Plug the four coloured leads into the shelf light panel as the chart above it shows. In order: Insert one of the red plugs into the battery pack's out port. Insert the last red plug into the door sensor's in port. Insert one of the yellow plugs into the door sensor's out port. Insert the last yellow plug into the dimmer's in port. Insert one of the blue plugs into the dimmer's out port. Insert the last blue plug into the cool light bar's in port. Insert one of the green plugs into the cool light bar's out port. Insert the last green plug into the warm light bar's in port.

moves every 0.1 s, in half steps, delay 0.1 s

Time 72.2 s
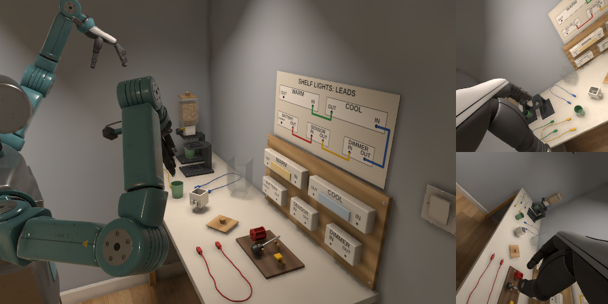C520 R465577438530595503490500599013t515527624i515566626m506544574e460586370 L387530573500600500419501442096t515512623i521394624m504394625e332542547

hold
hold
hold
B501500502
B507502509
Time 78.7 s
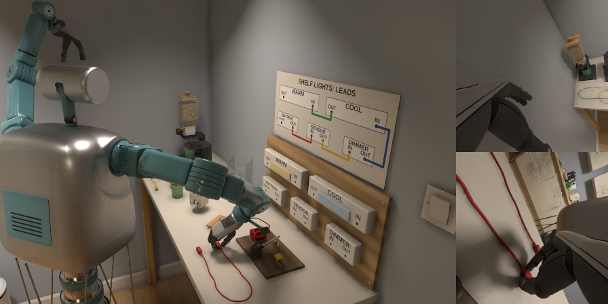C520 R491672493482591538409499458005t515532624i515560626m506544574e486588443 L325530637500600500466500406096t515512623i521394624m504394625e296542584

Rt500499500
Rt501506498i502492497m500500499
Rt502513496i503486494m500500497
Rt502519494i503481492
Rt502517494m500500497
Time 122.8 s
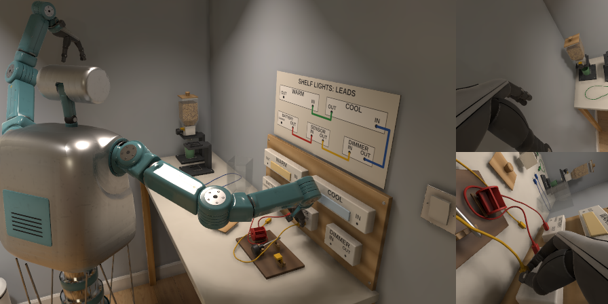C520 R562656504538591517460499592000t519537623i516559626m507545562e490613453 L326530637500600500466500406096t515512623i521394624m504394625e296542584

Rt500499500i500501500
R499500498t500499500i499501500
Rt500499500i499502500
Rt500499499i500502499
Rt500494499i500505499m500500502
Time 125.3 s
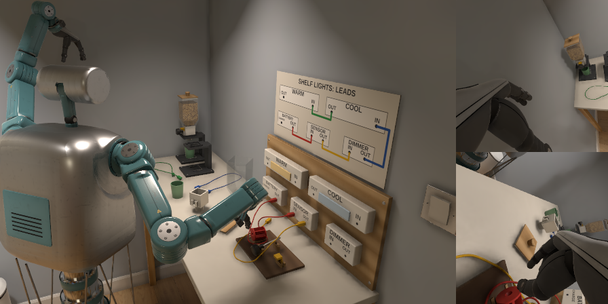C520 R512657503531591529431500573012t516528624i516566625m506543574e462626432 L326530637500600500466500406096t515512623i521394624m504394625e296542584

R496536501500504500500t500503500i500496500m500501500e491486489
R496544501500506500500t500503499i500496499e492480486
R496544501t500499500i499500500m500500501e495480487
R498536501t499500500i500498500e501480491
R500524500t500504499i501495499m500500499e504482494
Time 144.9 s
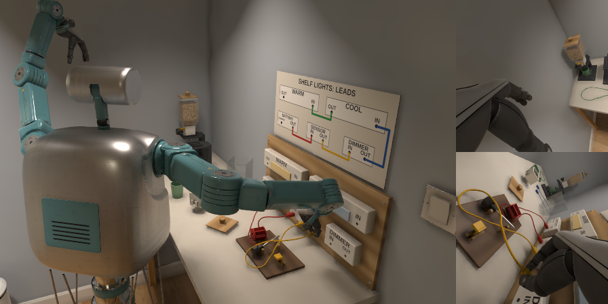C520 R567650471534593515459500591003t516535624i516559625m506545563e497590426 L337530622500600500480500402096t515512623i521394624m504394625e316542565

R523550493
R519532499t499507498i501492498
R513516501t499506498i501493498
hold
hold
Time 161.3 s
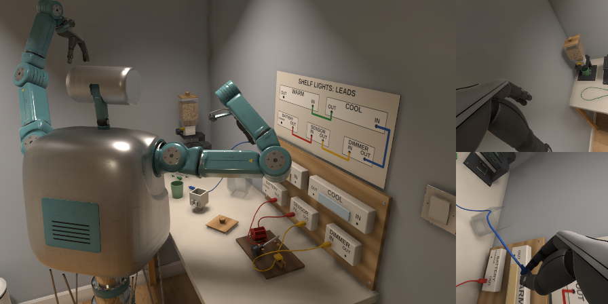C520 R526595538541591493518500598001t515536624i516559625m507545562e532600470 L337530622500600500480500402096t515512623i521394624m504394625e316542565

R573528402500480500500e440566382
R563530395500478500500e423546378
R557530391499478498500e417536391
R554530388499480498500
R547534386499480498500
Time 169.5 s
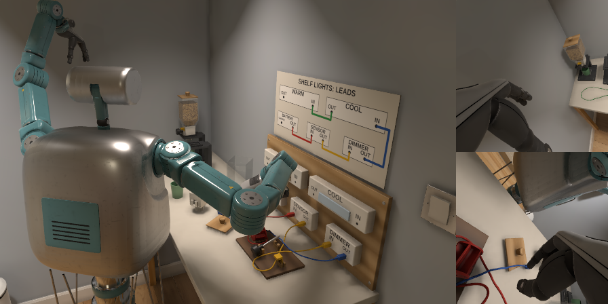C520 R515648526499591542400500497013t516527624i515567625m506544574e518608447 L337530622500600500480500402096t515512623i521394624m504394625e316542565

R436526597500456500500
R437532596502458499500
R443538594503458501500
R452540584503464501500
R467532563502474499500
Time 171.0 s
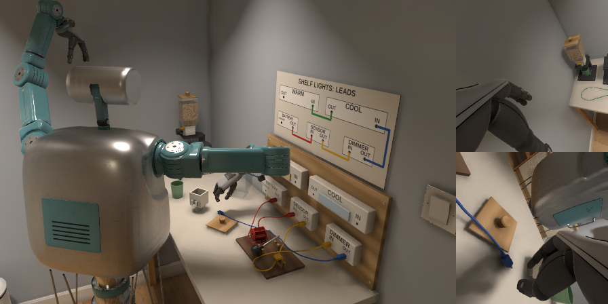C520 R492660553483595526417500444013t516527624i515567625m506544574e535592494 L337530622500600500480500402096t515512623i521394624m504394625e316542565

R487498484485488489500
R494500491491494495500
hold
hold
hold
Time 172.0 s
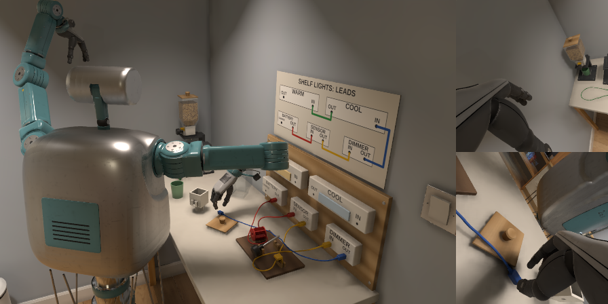C520 R492667548488598515421500439013t516527624i515567625m506544574e535593497 L337530622500600500480500402096t515512623i521394624m504394625e316542565

R503530497t500502500i500498500
R500520500t500505500i500495500
R500514500
R500508500t499504500i500495500
Rt499504500i500495500
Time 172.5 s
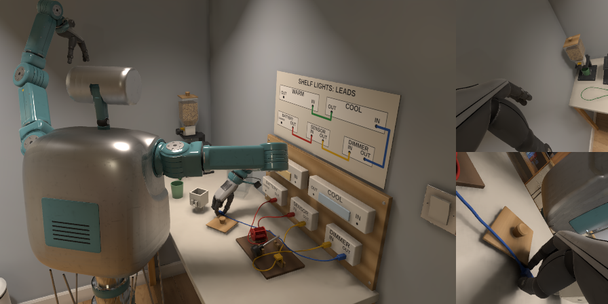C520 R492672547488598515421500439006t515532624i515562626m506544574e535594499 L337530622500600500480500402096t515512623i521394624m504394625e316542565

Rt499504500i500495500
Rt500504500i501494500
Ri501496499
Rt501509497i502489496m500500498
Rt502516494i503483493m500500497
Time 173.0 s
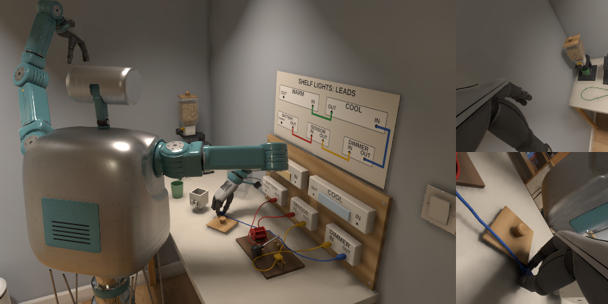C520 R492672547488598515421500439003t515534625i516558626m506544573e535594498 L337530622500600500480500402096t515512623i521394624m504394625e316542565

Ri502485494
Rt501510497i501492497m500500497
Rt501507498i501493498m500500497
Rm500500497
Rm500500497
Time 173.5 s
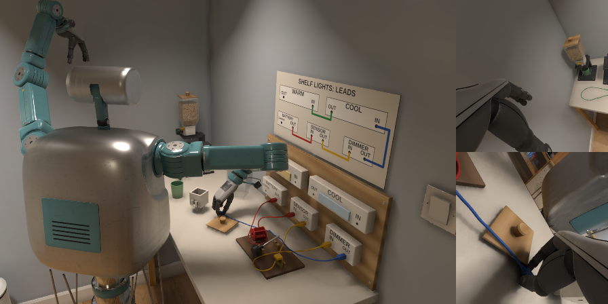C520 R492672547488598515421500439003t515534624i516558626m506544568e535594499 L337530622500600500480500402096t515512623i521394624m504394625e316542565

Rm500500497
R500494500
R500484500500502500500m500500497
R502462499502508499500
R506432500504518499500
R514404497506528498500m500501498
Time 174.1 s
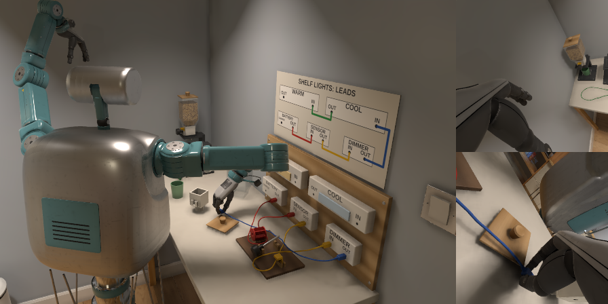C520 R493664547490598517417501444003t515534624i516558626m506544565e535594493 L337530622500600500480500402096t515512623i521394624m504394625e316542565

R521382494506536498500t501508497i501492497m500501498
R526372490506538498500t501510496i501490496
R531368485506540498500t501512496i502488496
R539374474505540496500t501514495i502487495
R547382457505540496500t502516495i503485494
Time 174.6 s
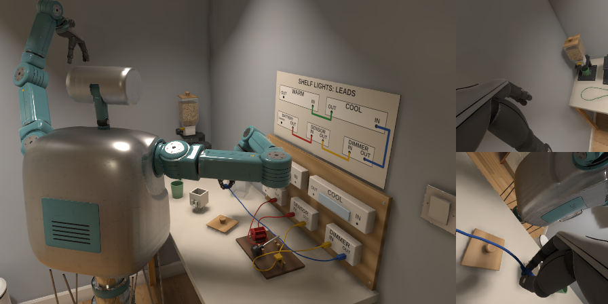C520 R499635545498597524404506471003t515534624i516558625m507545563e533597474 L337530622500600500480500402096t515512623i521394624m504394625e316542565

R554398437505540496500t502517494i503484493
R562416419505540496500e475540439
R567434404502540495500i502484494
R570452394502540495500e462526427
R570466390502540495500e451504412
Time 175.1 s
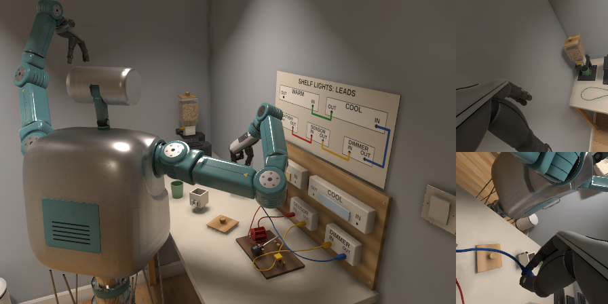C520 R515613526512596527401510507002t515534624i516558625m507545563e526606458 L337530622500600500480500402096t515512623i521394624m504394625e316542565

R570476385501542493500e439484402 Le498500501
R570486384501540493500e424468397
R570496384499540492500e415454401
R570502384499540492500e418460419
R570506384501540491500e432482443
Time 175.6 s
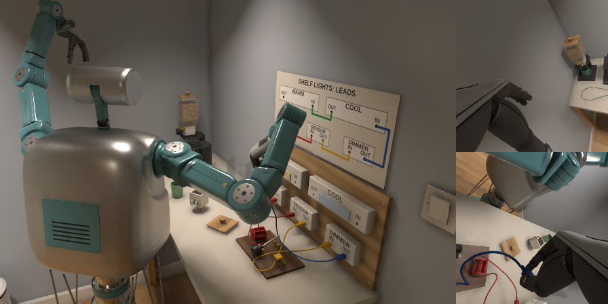C520 R535609493527594521412516545002t515535624i516558625m507545563e507598433 L337530622500600500480500402096t515512623i521394624m504394625e316542565

R570514384501540491500e448502463
R570520385499540492500
R572522389497540493500
R575524392496540491500
R586530403496540491500
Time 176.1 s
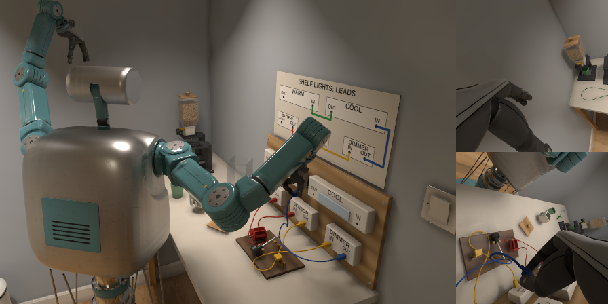C520 R554613463539592509435521573002t515535624i516558625m507545563e497599427 L337530622500600500480500402096t515512623i521394624m504394625e316542565

R596536418497540493500
R599542445495536493500
R591546474495530493500
R571542493496520495500
R545532504
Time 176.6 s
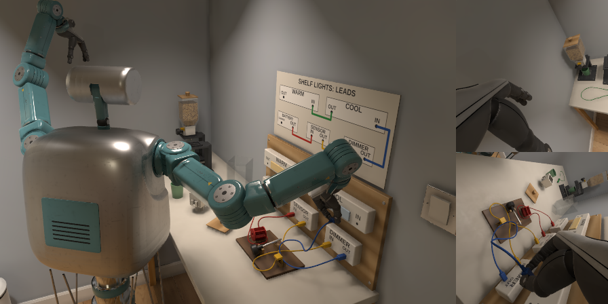C520 R576623449544590495459525588002t515535624i516558625m507545563e504598431 L337530622500600500480500402096t515512623i521394624m504394625e316542565

R523518508499504498500
Rt502514496i502486495
Rt502509498i501492497
Rt502507499i501493498
Rt502507498
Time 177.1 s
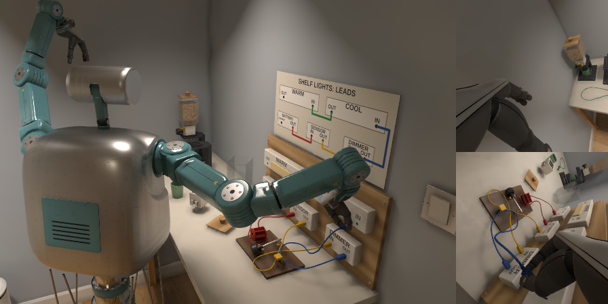C520 R579625450545589494461526588003t516534624i516558625m507545563e505599432 L337530622500600500480500402096t515512623i521394624m504394625e316542565

hold
Rt500507498
hold
R503500503
R510500504501500497500
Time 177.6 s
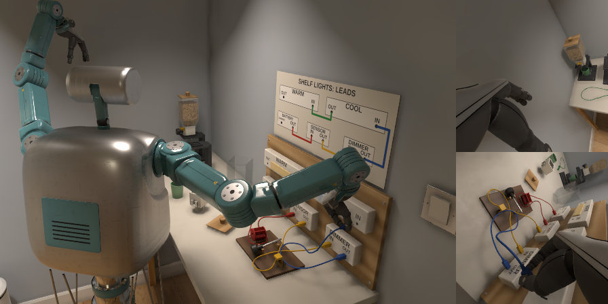C520 R579625450545589494461526588003t516534624i516559625m507545563e506599432 L337530622500600500480500402096t515512623i521394624m504394625e316542565

R514500507
R514500507
R511500506
R510500504
R510500503500498500500
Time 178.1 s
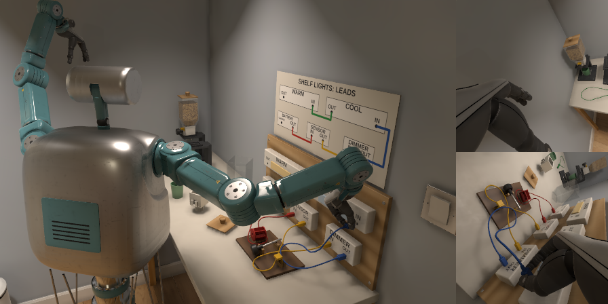C520 R582625452546589494461526588003t516534624i516558625m507545563e508598434 L337530622500600500480500402096t515512623i521394624m504394625e316542565

R510500504
R509500507500496500500t500509497i502491497
R506500504t499511496i502489496
Rt499513496i502487495
Rt499514495i502486494
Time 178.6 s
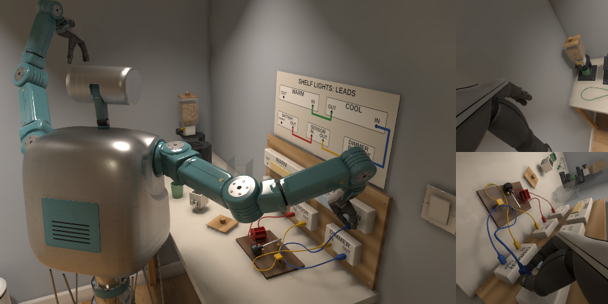C520 R584625453545589495459525588003t517534624i516558625m507545563e510598436 L337530622500600500480500402096t515512623i521394624m504394625e316542565

Rt500516495i503484494
Rt500518493i503483493
R509500505498494501500t502530486i505471485m500500501
R518498508496486506500t504541477i508461475
R522498513496480506500
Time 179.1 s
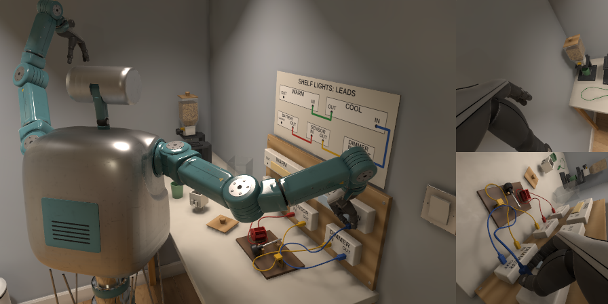C520 R584625453544589496457526586001t518536624i517558625m507545563e512596438 L337530622500600500480500402096t515512623i521394624m504394625e316542565

R521500515498480505500i508460474m500500499
R519500514498484501500
R517502510500488500500t500539478
R517504510
R516504513
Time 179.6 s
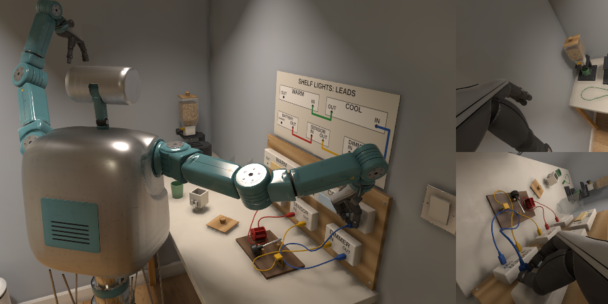C520 R586625454541591500444525579000t522537623i516558625m507545563e518592444 L337530622501600500480500402096t515512623i521394624m504394625e316542565

R513502510501504497500t500538477
R507502506500512496500
R499502503502522495500
R493500499502530495500
R492500497502524495500
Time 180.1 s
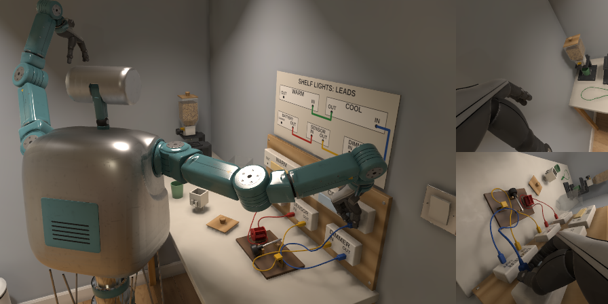C520 R586625454542590496453526585000t521537623i516558625m507545563e513595439 L337530622500600500480500402096t515512623i521394624m504394625e316542565

R495500498501512497500
hold
hold
Rt502528487i505472486
R497498497t500507498i501493498
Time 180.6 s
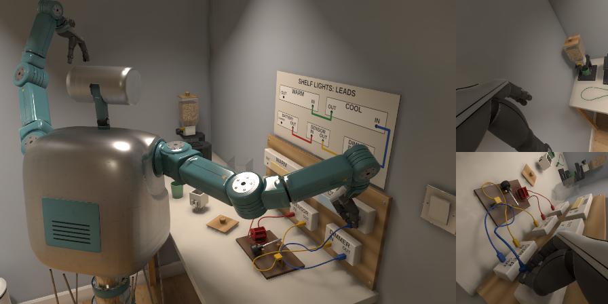C520 R586625453543590493461526588001t519536623i516558625m507545563e512596438 L338530622500600500480500402096t515512623i521394624m504394625e316542565

Rt500499500i500501500
R497498497t500499500i499501500
Rt501499499i500501499
Rt501498499i500501499
Rt500493500i500506500m500500502
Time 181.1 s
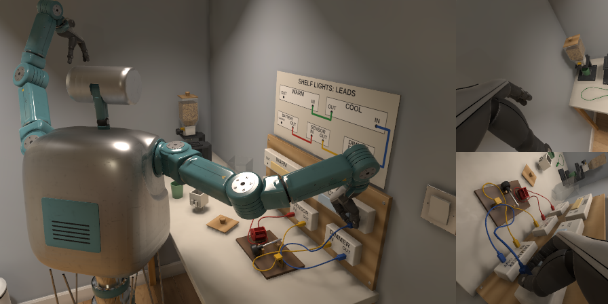C520 R585625453543590492461526588006t519533623i516562625m507545563e512596437 L337530622500600500480500402096t515512623i521394624m504394625e316542565

R497496499t498493501i500507500m500497504
R495490498t497495501i499505500m500500505
R488480498i499501500m500499507
R476464499i500499500m500500506
R462462513502504499500t499500500m500500505
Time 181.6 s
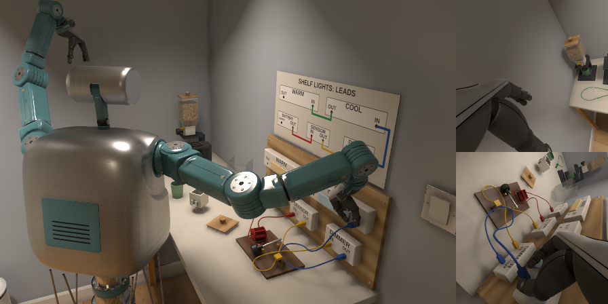C520 R583621453543590492461526588014t516527624i515567625m507543570e510595436 L337530622500600500480500402096t515512623i521394624m504394625e316542565

R451484544503508501500m500500503
R446510569504510500500m500500502
R447524582504508500500m499500502
R451522576505508502500
R460514557503506503500
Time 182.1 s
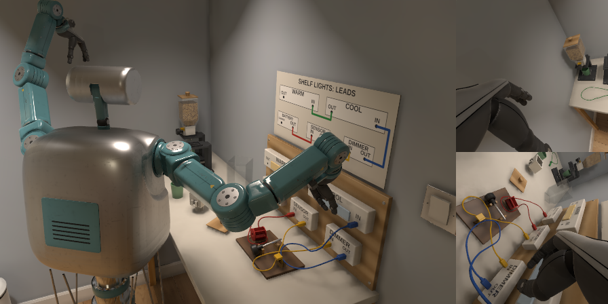C520 R570621469543590491468524592013t516527624i515567625m506543574e502602430 L337530622500600500480500402096t515512623i521394624m504394625e316542565

R475508534503504501500
R489502515
hold
hold
hold
B506505500
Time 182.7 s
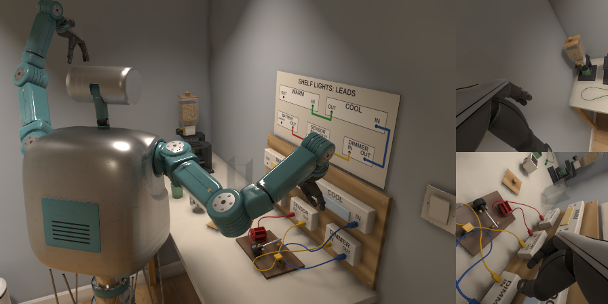C520 R566622473542590492470523592013t516527624i516567625m506543574e500604429 L337530622500600500480500402096t515512623i521394624m504394625e316542565

B517513499
B530521499
B538527499
B541529499
R500500500 B538527499
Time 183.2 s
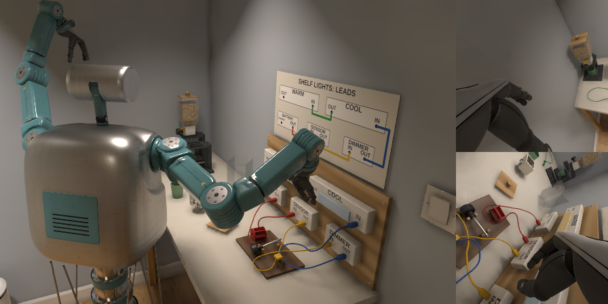C520 R558622490542590491470523593013t516527624i516567625m506543574e492604447 L330530640500600500480500402096t515512623i521394624m504394625e308542583

B529521500
B516512500
hold
hold
hold
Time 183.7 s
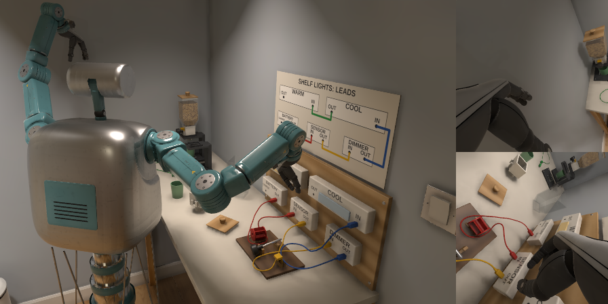C520 R554622500542590491470523593013t516527624i516567625m506543574e488604456 L326530649500600500479500402096t515512623i521394624m504394625e304542593

hold
hold
hold
hold
hold
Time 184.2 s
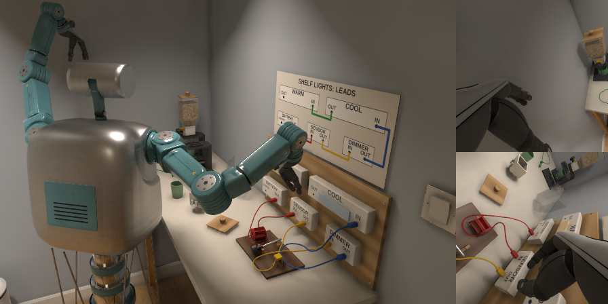C520 R554622499542590491470523593013t516527624i516567625m506543574e488604456 L326530649500600500479500402096t515512623i521394624m504394625e304542592

hold
hold
R487500516500504500500
R471498535502508499500
R450496563503516501500
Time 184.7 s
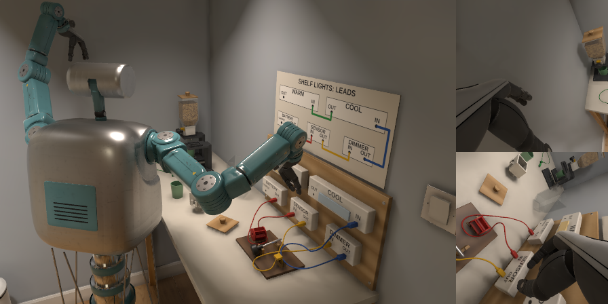C520 R553622501542590491472523593013t516527624i516567625m506543574e487604455 L326530649500600500479500402096t515512623i521394624m504394625e304542593

R436496586504524500500
R432496603504530500500
R434496609504532500500e519492510
R438496613506536500500e536482520
R441494616506540500500e558470537
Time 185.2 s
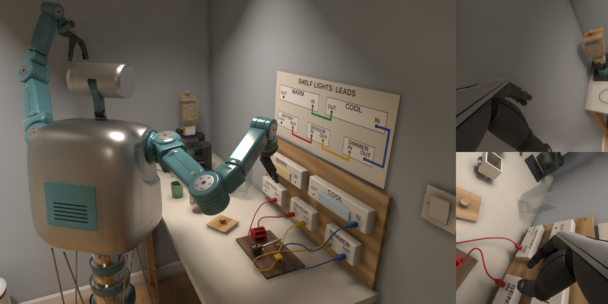C520 R537621525540590483495521598013t516527624i516567625m506543574e490602457 L326530649500600500479500402096t515512623i521394624m504394625e304542593

R444494618506542500500e574456556
R446494617506542500500e589452583
R442500614506540500500e595462606
R439500611506534500500
R432504605506528500500
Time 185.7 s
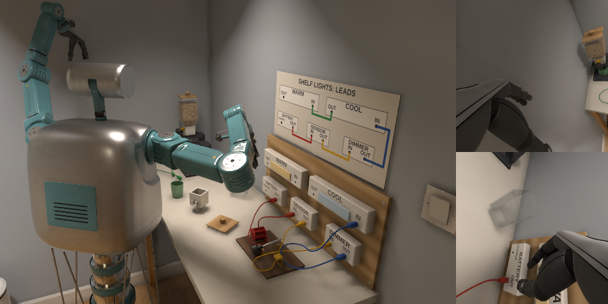C520 R522620554533590474530516594013t516527624i516567625m506543574e512592480 L326530649500600500479500402096t515512623i521394624m504394625e304542593

R425506603506522498500
R419510599506516498500
R413514595506510498500
R408516589
R404520584504500499500e490502657
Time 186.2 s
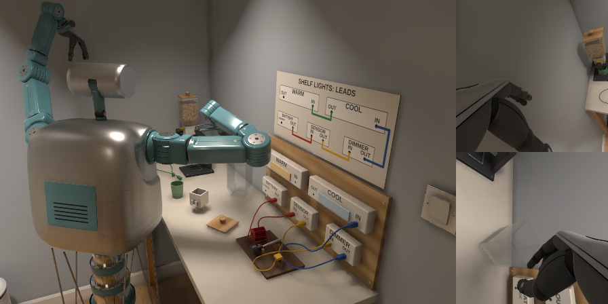C520 R499623582531591473545511589013t516527624i516567625m506543574e523592523 L326530649500600500479500402096t515512623i521394624m504394625e304542593

R403524580504500499500e474482644
R402526578505502496500e457468640
R403532576503504497500e445470632
R403538574504508499500e430468625
R402546567504512499500e417458615
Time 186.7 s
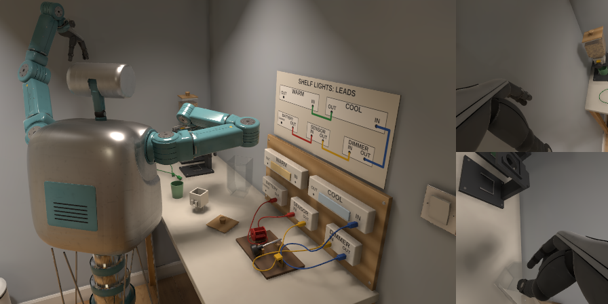C520 R474631602533591474548508587013t516527624i516567625m506543574e511586559 L326530649500600500479500402096t515512623i521394624m504394625e304542593

R403552565506514498500e403450606
R404558562506518498500e392450595
R409564563504522499500e378462588
R415564569504522499500e371478576
R423564576503522497500e379512564
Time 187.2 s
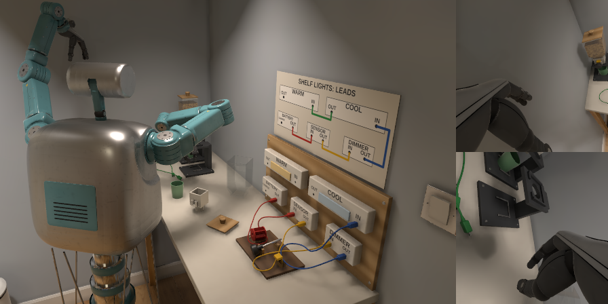C520 R452645617531591471561504579013t516527624i516567625m506543574e481576584 L326530649500600500479500402096t515512623i521394624m504394625e304542593

R430562582506522498500
R438564581504520499500
R456548567504514499500
R474532547502510499500
R488516524
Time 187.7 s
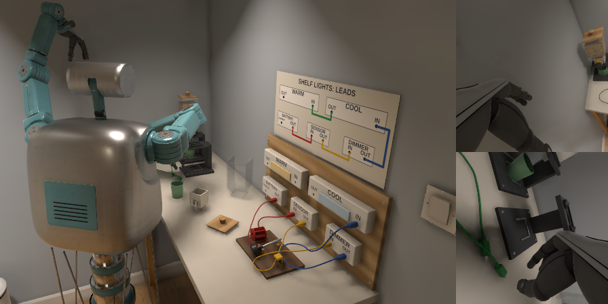C520 R437659637528591468574500567013t516527624i516567625m506543574e457588593 L326530649500600500479500402096t515512623i521394624m504394625e303542593

hold
hold
hold
R500510496505496502500
R503522492509492507500
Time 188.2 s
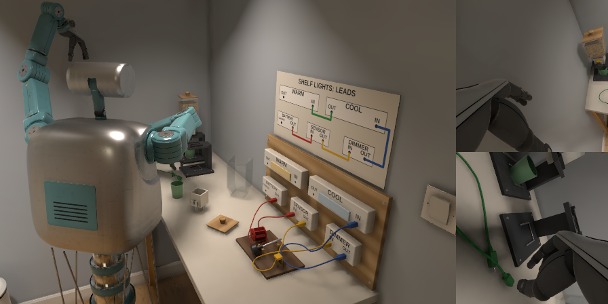C520 R436660639528591469575500567013t516527624i516567625m506543574e457589593 L326530649500600500479500402096t515512623i521394624m504394625e303542593

R506538487513490512500
R507546486515488516500
R504542490509492511500e528508495
R502532495t500502500i500498500
R500520500t500504500i500496500
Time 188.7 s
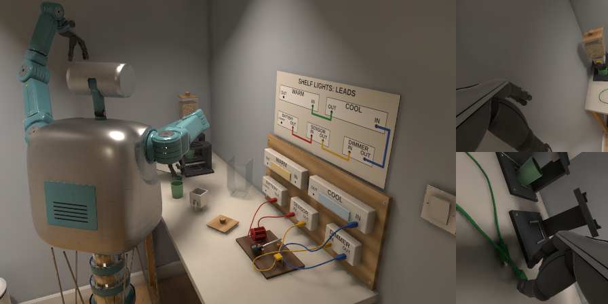C520 R437670636521596480569500572013t516527624i516566625m506543574e464591592 L326530649500600500479500402096t515512623i521394624m504394625e304542593

R498514501
R500508500t500504500i500496500
Rt500503500i500496500
Rt500503500i500496500
Rt499504500i500495500
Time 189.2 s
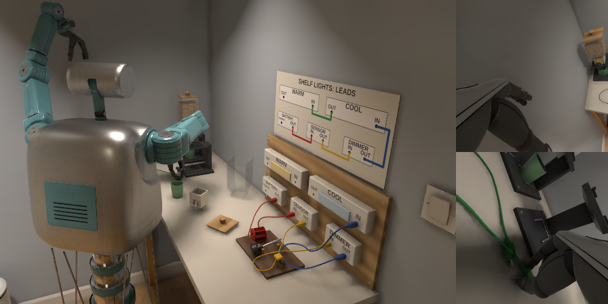C520 R437672636521596480569500572006t516533624i516562626m506543574e464592592 L326530649500600500479500402096t515512623i521394624m504394625e304542593

Ri500494500
Rt500504500i501494500
Rt501505498i501493497m500500499
Rt501512496i502487495m501500497
Rt502518493i503482492
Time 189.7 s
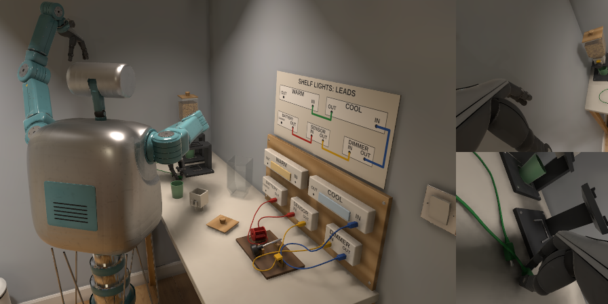C520 R437672636521596480569500572003t515534624i516559626m506544574e464592592 L326530649500600500479500402096t515512623i521394624m504394625e304542593

Rt502517494m500500497
Rt502517494i503482493m500500497
Rm500500497
Rm500500497
R499496498
R499486498m500500497
